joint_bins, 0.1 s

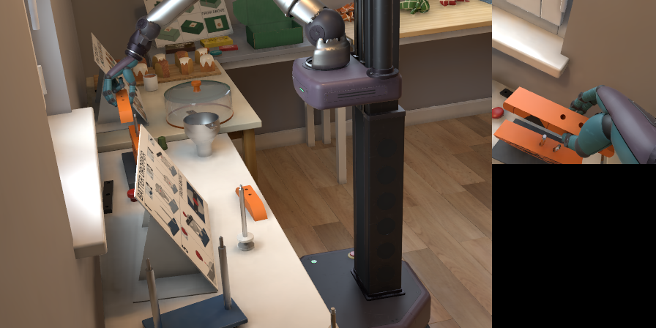R joints 40 53 30 79 17 27 -38, 671 -115 990, -3 30 -95, 100 8 0, 30, tips 15 24 124, 24 69 125, 6 69 125, -10 42 56, -22 41 51. Torso joints 754. Base. Camera 580 1911 1668, -12 -90 -42, -98 17 -8

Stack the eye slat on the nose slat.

129 127 129 131 128 127 127 40 128 128 128 128 128 128 128 128 128 128 128 128 128 128 128 128 128 128 128
